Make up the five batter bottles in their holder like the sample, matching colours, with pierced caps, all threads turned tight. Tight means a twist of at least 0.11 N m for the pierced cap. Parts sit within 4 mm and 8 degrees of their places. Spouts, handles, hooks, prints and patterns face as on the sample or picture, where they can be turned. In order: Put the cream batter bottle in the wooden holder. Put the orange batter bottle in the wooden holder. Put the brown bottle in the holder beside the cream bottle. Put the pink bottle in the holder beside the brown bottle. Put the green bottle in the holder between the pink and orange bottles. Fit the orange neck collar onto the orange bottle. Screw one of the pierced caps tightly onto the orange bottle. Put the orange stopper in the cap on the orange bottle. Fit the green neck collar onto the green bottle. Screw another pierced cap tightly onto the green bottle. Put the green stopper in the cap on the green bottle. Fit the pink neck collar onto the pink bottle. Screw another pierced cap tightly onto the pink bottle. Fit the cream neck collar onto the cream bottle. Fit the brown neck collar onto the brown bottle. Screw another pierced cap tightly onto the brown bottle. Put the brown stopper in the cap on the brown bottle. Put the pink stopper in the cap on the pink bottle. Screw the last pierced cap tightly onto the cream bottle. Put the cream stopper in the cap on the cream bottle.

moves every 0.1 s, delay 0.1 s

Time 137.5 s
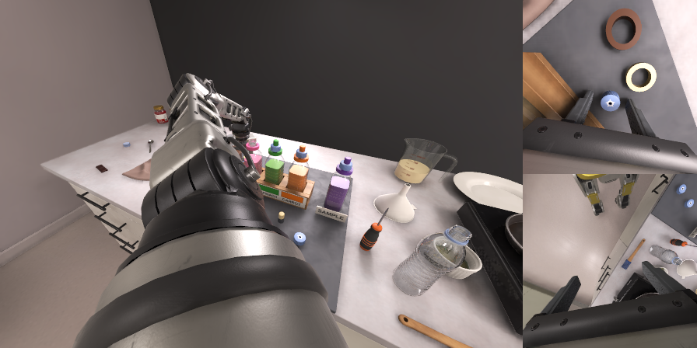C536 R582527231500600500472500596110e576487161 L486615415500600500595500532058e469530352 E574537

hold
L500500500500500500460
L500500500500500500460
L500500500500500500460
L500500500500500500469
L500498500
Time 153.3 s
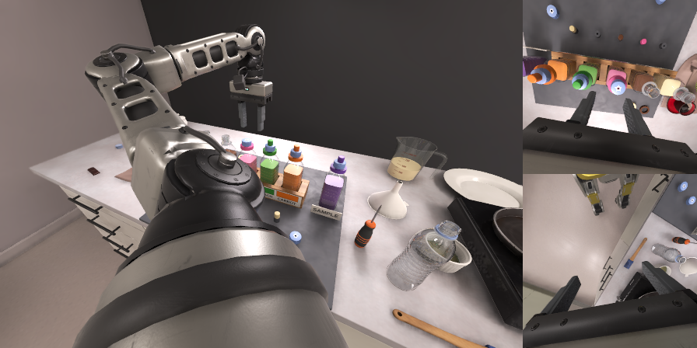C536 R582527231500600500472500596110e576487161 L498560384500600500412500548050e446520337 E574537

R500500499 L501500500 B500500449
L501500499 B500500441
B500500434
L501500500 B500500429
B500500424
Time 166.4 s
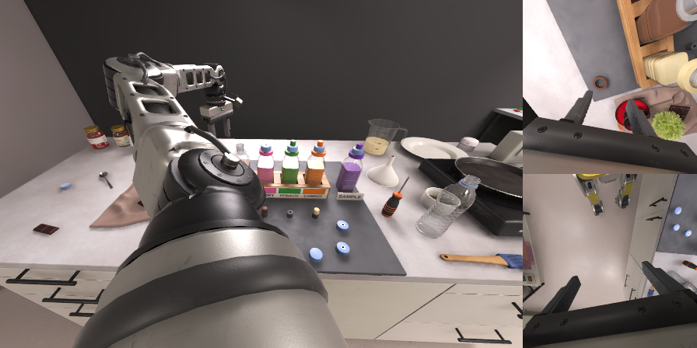C536 R582527231500600500472500596110e576487161 L467586412500600499448499415061e452525343 E574537

L499550513501487500500
L500544507501488500500
L500533503501491501500
L500520501500495500500
L499509500500498500500
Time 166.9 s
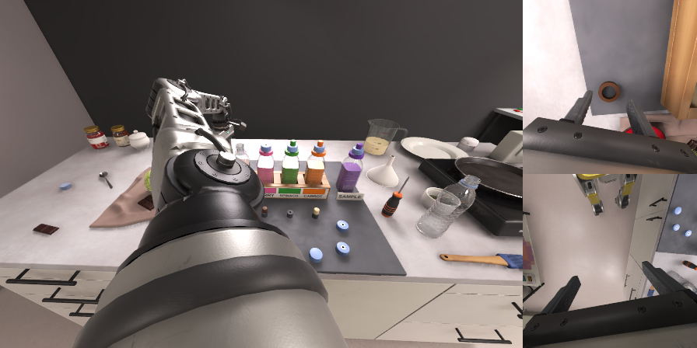C536 R582527231500600500472500596110e576487161 L467609417499600500467499406061e460533349 E574537

L500504500
hold
hold
hold
hold
L500506500
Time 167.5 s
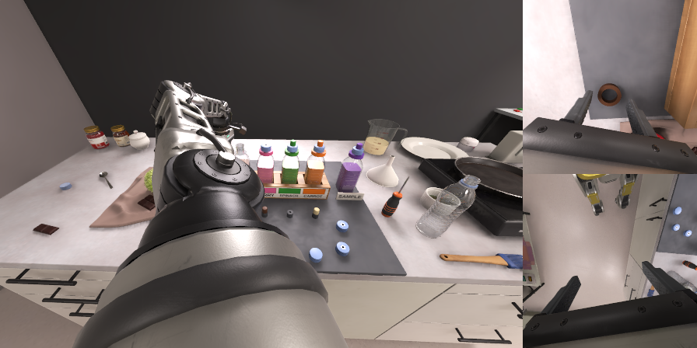C536 R582527231500600500472500596110e576487161 L467610417500600500468500405061e460533349 E574537

L500511501
L501513501
L501512500
L500507500
hold
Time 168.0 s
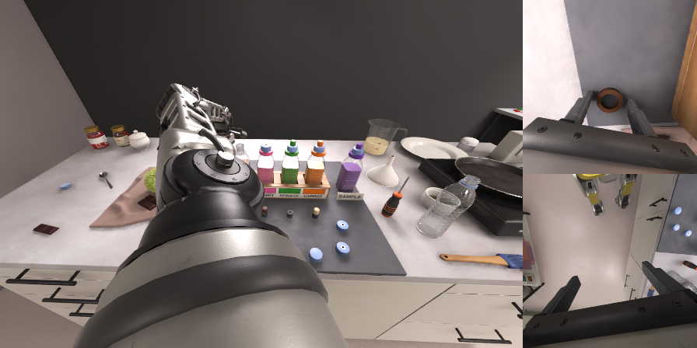C536 R582527231500600500472500596110e576487161 L467616417500600500468499405061e463535350 E574537

hold
L500500500
L500500500500500500460
L500500500500500500460
L500500500500500500460
L500500500500500500490
L500499500500500500490
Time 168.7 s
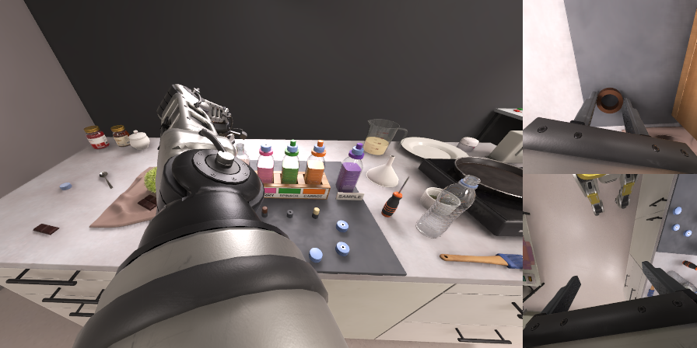C536 R582527231500600500472500596110e576487161 L467616417500600500468500405043e463535350 E574537

L500493499500498500490
L500484498500496500500e488497495
L502472494500491500500e481491490
L506461489500487500500
L509455482500485500500
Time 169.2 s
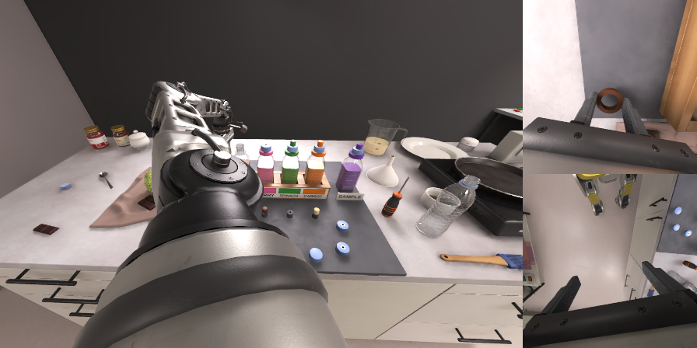C536 R582527231500600500472500596110e577487161 L468604415500600500480500402043e455530346 E574537

L512455477500484500500
L514457474500483500500
L516459472499483500500
L517461470499483499500
L517462468499483499500
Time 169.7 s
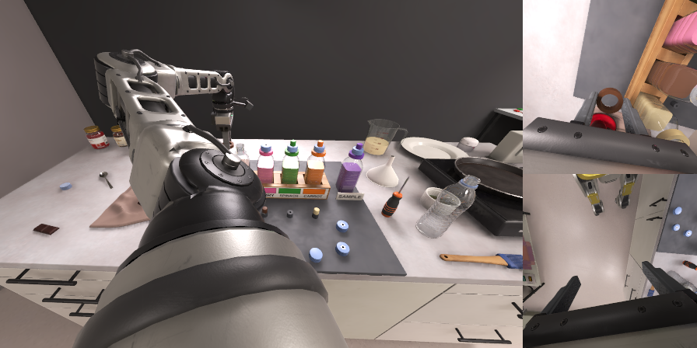C536 R582527231500600500472500596110e576487161 L476581401499600500510500401043e445517336 E574537

L517462468499483499500e488484482
L518463467499483500500
L519466466499483500500
L519471466499483499500
L515487471499486499500
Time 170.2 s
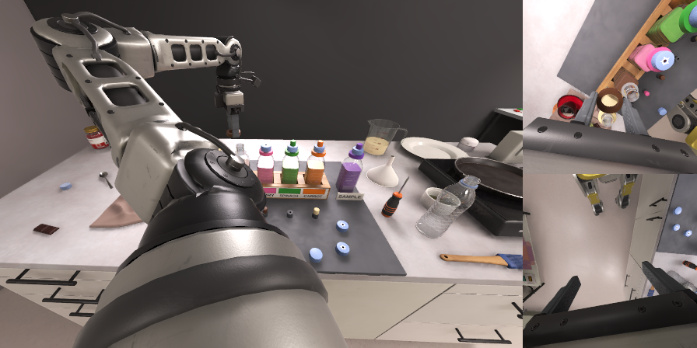C536 R582527231500600500472500596110e576487161 L485562383499600500541500409043e440508326 E574537

L512504478499489499500
L507511488499492500500
L503510496500495500500
hold
L500502500
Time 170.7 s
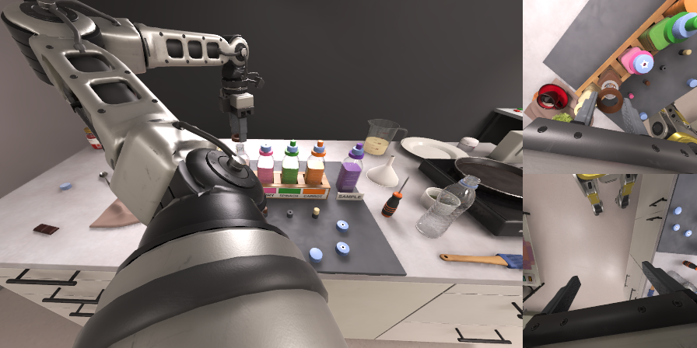C536 R582527231500600500472500596110e576487161 L488565376500600500552500415043e439507324 E574537

hold
hold
hold
L501505500
L501509500
L501513501
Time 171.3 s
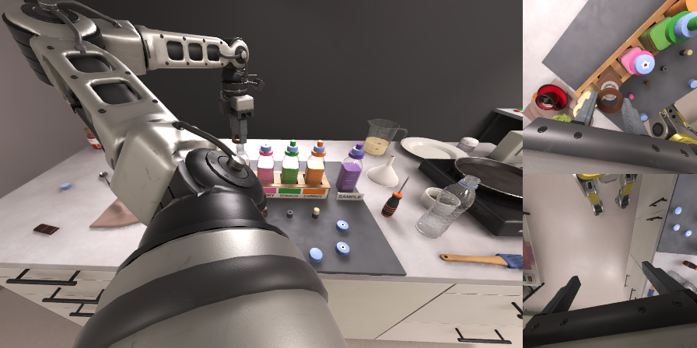C536 R582527231500600500472500596110e576487161 L489567376500600500552500415043e439507325 E574537

L501515501
L500516500
L500515500
L500513500
L500510500
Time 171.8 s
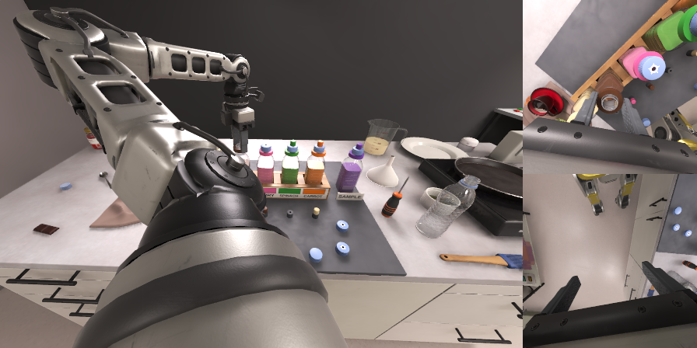C536 R582527231500600500472500596110e576487161 L489575377500600500552500415043e439509326 E574537

L500506500
hold
hold
hold
L500501500500500500516
hold
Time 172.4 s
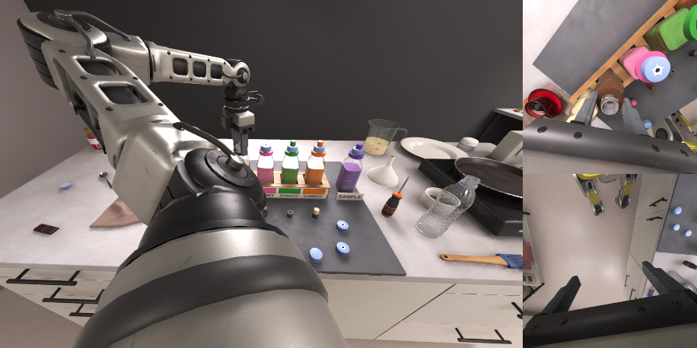C536 R582527231500600500472500596110e576487161 L489576377500600500552500415059e439509326 E574537

hold
hold
L500495500500499500500
L500488500500498500500e499500499
L503476498500494500500e500497498
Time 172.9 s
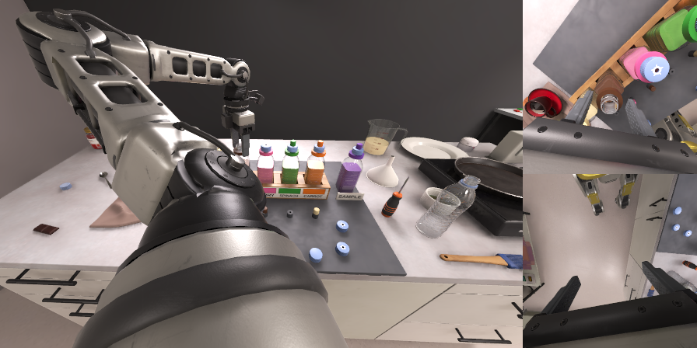C536 R582527231500600500472500596110e576487161 L489574377500600500553500415059e439509326 E574537

L509464495500488500500
L520464488500484500500
L534476480500482500500
L542493476499482500500
L545508475499482500500
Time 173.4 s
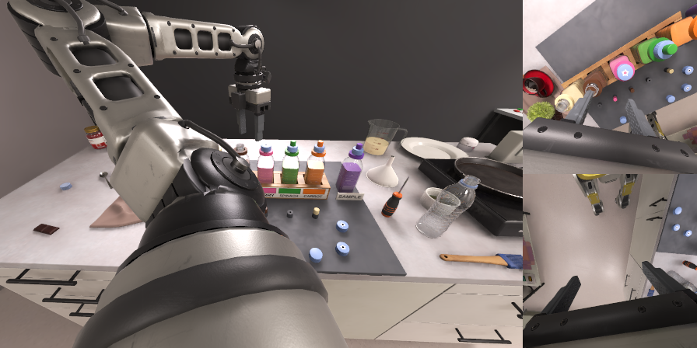C536 R582527231500600500472500596110e576487161 L502560369500600500575500434059e444503327 E574537

L545517475500482500500
L544521475500482500500
L543522475500482499500
L543523475500481499500
L543523475500481499500
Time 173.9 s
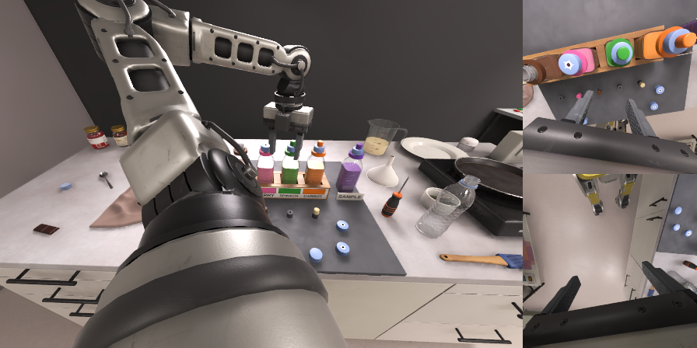C536 R582527231500600500472500596110e576487161 L526571355500600500593500462059e457502338 E574537

L543523475500482500500e534519528
L539521478500484500500
L531517483500486499500e527529522
L526514486500488499500
L524513487500489499500
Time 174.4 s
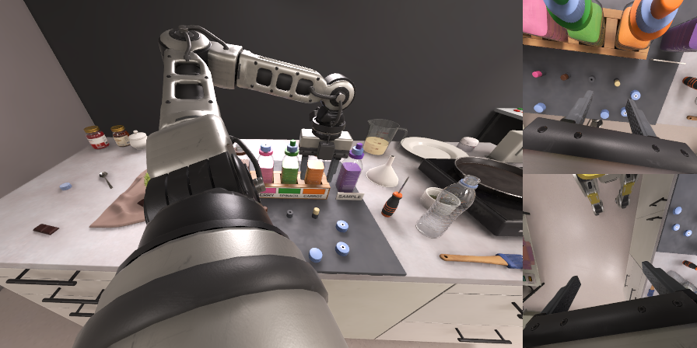C536 R582527231500600500472500596110e576487161 L545581344500600500599500489059e474515350 E574537

L524515487500489500500e529496505
L525518487500489500500e536474497
L525520486500489499500e539472494
L526527485500487499500
L527536485500484499500
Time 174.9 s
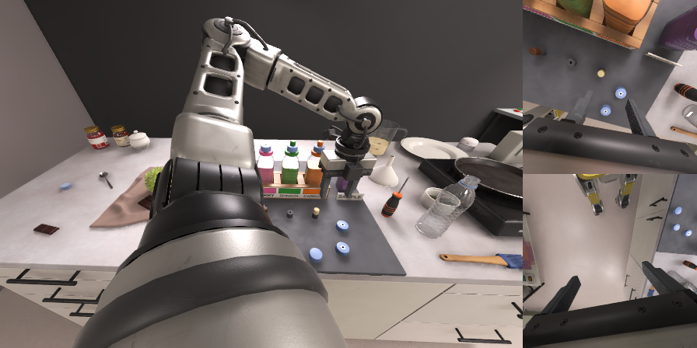C536 R582527231500600500472500596110e577487161 L558592337500600500599500511059e494507350 E574537

L522541487499484499500
L514538491499486499500
L507528496500490500500
L503516500500494500500
L501507500500498499500
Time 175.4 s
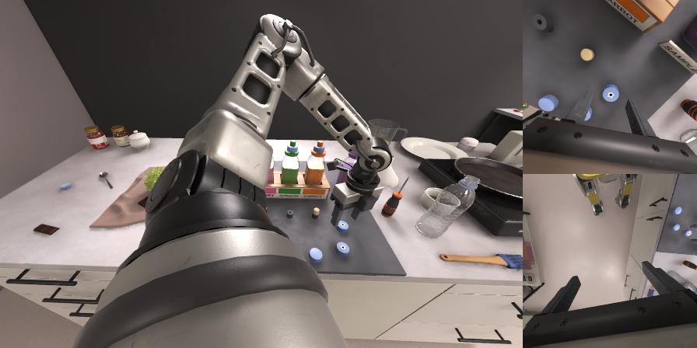C536 R582527231500600500472500596110e576487161 L565609333500600499595500533059e511509348 E574537

hold
hold
hold
hold
L500506501
L500512502
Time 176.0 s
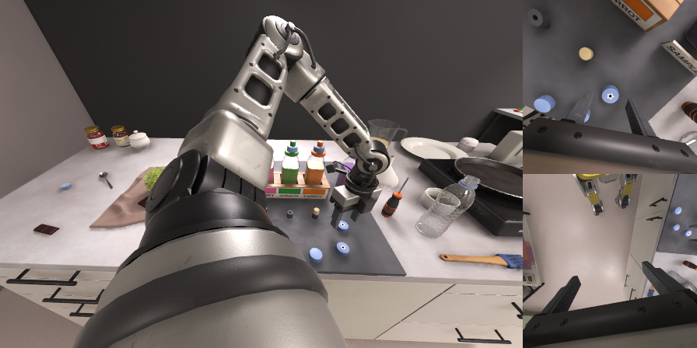C536 R582527231500600500472500596110e577487161 L565610333501600500594499533059e511509348 E574537

L500514501
L500512500
L500507500
hold
L500500500
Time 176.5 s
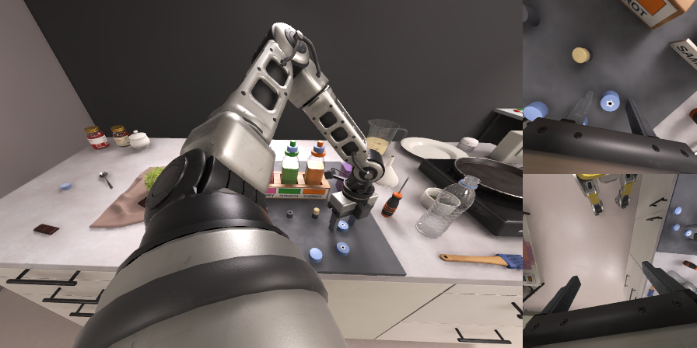C536 R582527231500600500472500596110e577487161 L565616333501600500594500533059e514511348 E574537

hold
L500500500500500500460
L500500500500500500460
L500500500500500500460
L499500500500500500468
L500499500500499500500
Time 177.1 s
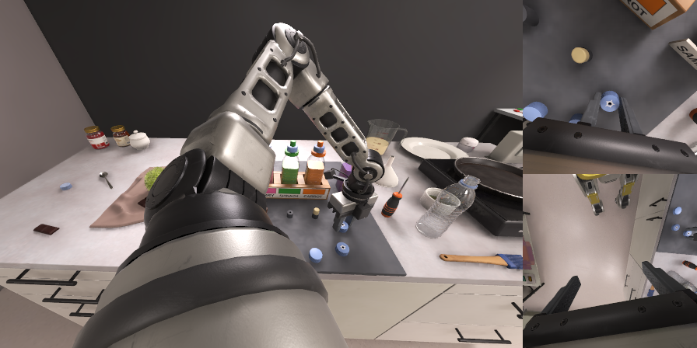C536 R582527231500600500472500596110e576487161 L565616333501600500595499533031e514511348 E574537

L500492500500498500500
L499483501500496500500
L496470502500490500500
L492460505500485500500e470487501
L485455509500483501500e461489502
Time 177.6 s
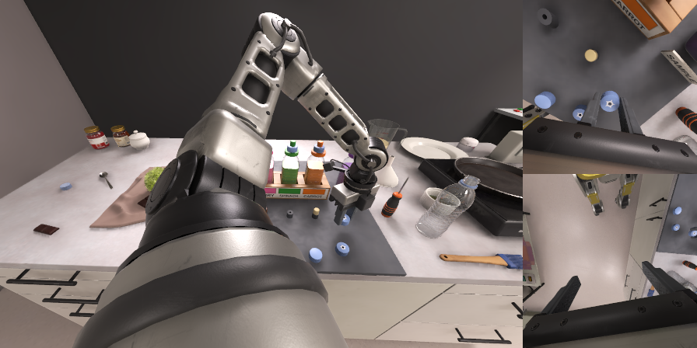C536 R582527231500600500472500596110e576487161 L563603334501600500589499546031e505506348 E574537

L477457513500482501500e455492501
L471461516500482501500
L466466518500482501500e452492494
L462471521500481501500e455484486
L459475523500481501500e457481481
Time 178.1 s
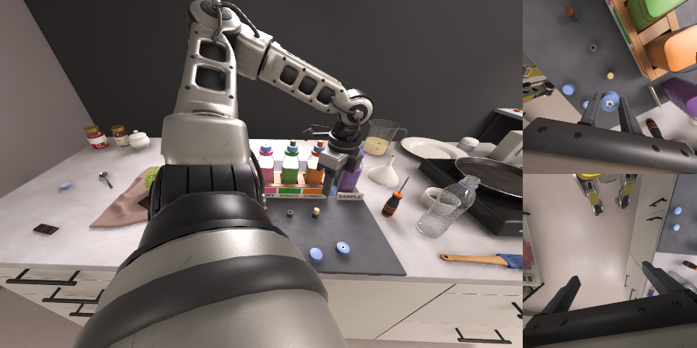C536 R582527231500600500472500596110e576487161 L547583343501600500569499573031e480501346 E574537

L457478524500481501500
L457479524501481501500
L457480525501481501500e465488475
L457480525500482501500e468491475
L457480525500482501500e472491475
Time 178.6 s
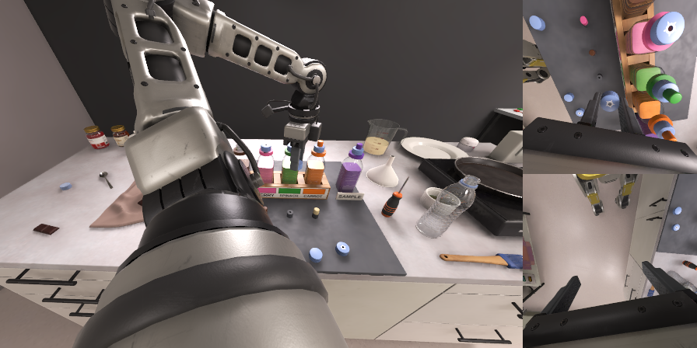C536 R582527231500600500472500596110e576487161 L525572356501600500540500592031e460494333 E574537

L457479525500481501500
L457479524500481501500e477498479
L457480524501481500500e474509485
L456483525501482500500e477511488
L457488525500482501500e481513492
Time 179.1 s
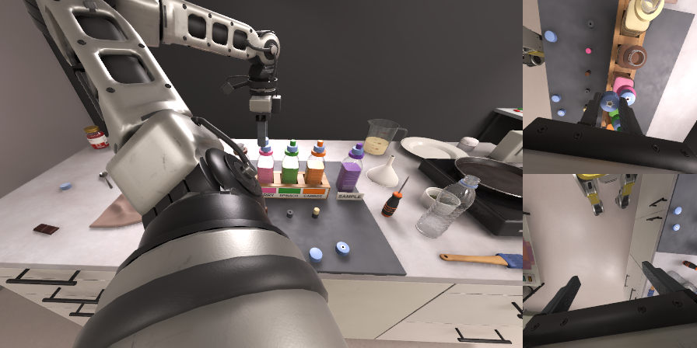C536 R582527231500600500472500596110e577487161 L502561369501600501506499600031e446495323 E574537

L463497521500484501500e487511496
L471506517500487501500e492506497
L483509510500491501500
L494508504500495500500
L499505501
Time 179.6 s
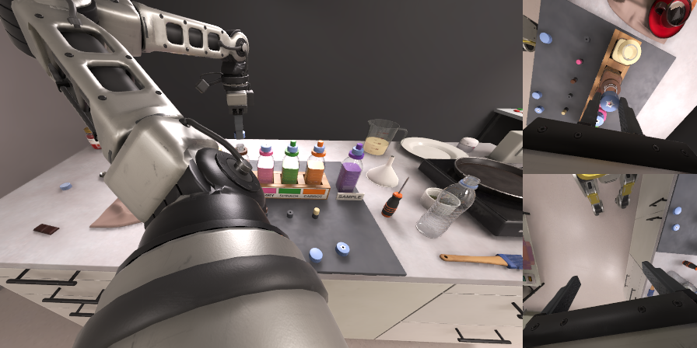C536 R582527231500600500472500596110e577487161 L489563376500600500484500599031e442499322 E574537

hold
hold
hold
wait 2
L500506500
L500511500
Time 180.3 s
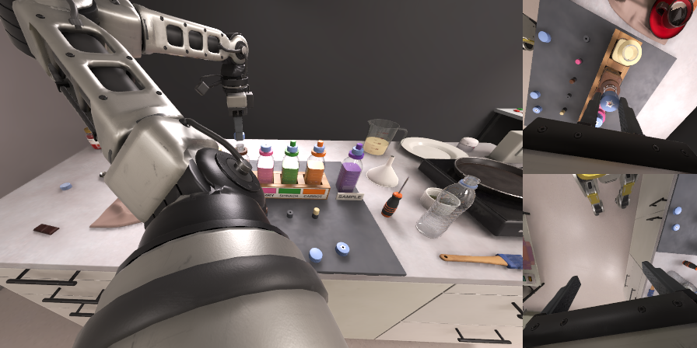C536 R582527231500600500472500596110e576487161 L488564376500600500484500599031e442499322 E574537

L501514501
L500515501
L500514500
L500511499
L500507500
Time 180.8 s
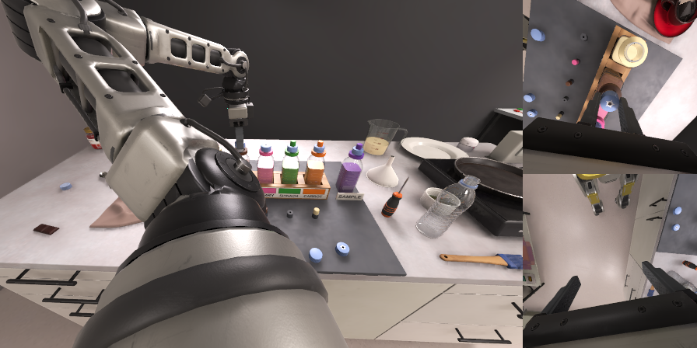C536 R582527231500600500472500596110e576487161 L489572376501600500484500599031e442500323 E574537

hold
hold
hold
L500502500500523500500
L500502500500546500500e493515503
L500502500500555500500
